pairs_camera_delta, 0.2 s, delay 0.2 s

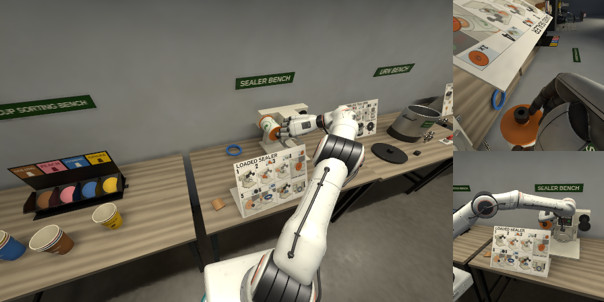R 344 -111 962, -25 -3 97, -94 22 -24, 40, tips 21 26 176, 20 114 178, 9 62 105, -14 57 94, -30 55 84. Base. Camera 829, 0 -74 -67

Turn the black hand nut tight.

position x=+2 y=-12 z=-11 rotation rx=+0.1 ry=+0.3 rz=+0.0 grip=-8 thumb thumb_x=+0 thumb_y=+0 thumb_z=+0 index index_x=+2 index_y=-17 index_z=-1 middle middle_x=+0 middle_y=+0 middle_z=+0 ring ring_x=+0 ring_y=+0 ring_z=-1 little little_x=+0 little_y=+0 little_z=+0 | base forward=+0 left=+0 turn_left=+0.0
